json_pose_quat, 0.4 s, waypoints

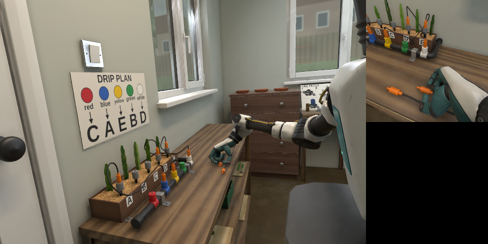R 516 -497 2, -6 49 -87, 99 13 0, 14, tips 17 27 106, 17 67 108, 7 44 74, -10 40 66, -22 39 59. Base. Camera 176 447 409, 48 -86 -18, -88 -47 -8
{"arm": {"position": [0.516, -0.497, 0.002], "rotation": [0.190, -0.639, -0.726, -0.168], "gripper": 0.014, "thumb": [0.017, 0.027, 0.106], "index": [0.017, 0.067, 0.108], "middle": [0.007, 0.044, 0.074], "ring": [-0.010, 0.040, 0.066], "little": [-0.022, 0.039, 0.059]}, "base": [0.000, 0.000, 0.000]}

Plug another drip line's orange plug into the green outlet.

{"arm": {"position": [0.517, -0.497, -0.003], "rotation": [0.189, -0.640, -0.726, -0.168], "gripper": 0.012, "thumb": [0.017, 0.029, 0.106], "index": [0.017, 0.065, 0.108], "ring": [-0.010, 0.040, 0.065], "little": [-0.021, 0.039, 0.060]}}
